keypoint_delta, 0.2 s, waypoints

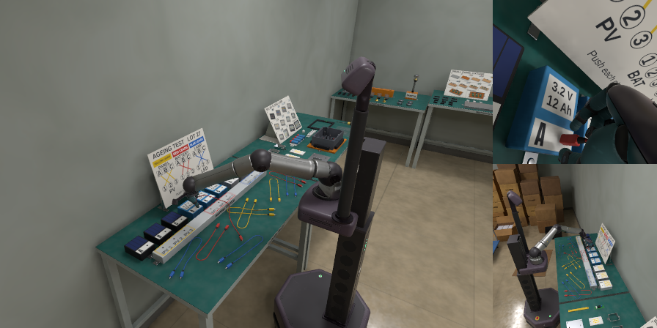R -264 975 1378, 33 92 23, -61 2 79, 13, tips 15 27 124, 15 67 125, 6 43 74, -10 40 66, -22 40 58. Base. Camera 1040, 0 47 88, 100 0 0

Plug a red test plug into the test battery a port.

R487485491497500504502500497t500500500i499499500m500501500r500500501l500500501 B500500500
